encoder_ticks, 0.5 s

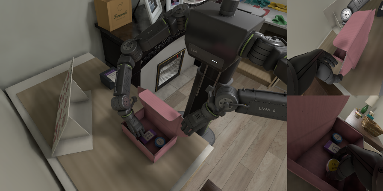R joints 62 22 -88 64 101 -59 -55, 506 -55 33, -17 -13 -98, 0 99 -13, 39, tips 13 12 105, 18 63 106, 4 65 105, -11 59 102, -23 61 92. L joints 100 65 -110 131 72 -55 49, 414 167 226, -22 -5 -98, -88 43 18, 31, tips 13 -17 104, 17 -61 106, 3 -61 106, -11 -62 102, -23 -63 92. Torso joints 773. Base. Camera 828 316 824, -47 -49 -73, -74 68 2
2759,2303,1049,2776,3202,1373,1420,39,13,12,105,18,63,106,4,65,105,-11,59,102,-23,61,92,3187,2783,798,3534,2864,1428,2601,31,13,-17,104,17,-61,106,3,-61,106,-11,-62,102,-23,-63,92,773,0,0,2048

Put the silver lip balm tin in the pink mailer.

2758,2299,1045,2769,3200,1370,1421,58,13,2,105,18,75,106,3,79,105,-11,73,102,-23,74,92,3188,2782,798,3533,2866,1427,2600,31,13,-17,104,17,-61,105,3,-61,106,-11,-61,102,-23,-63,92,773,0,0,2048
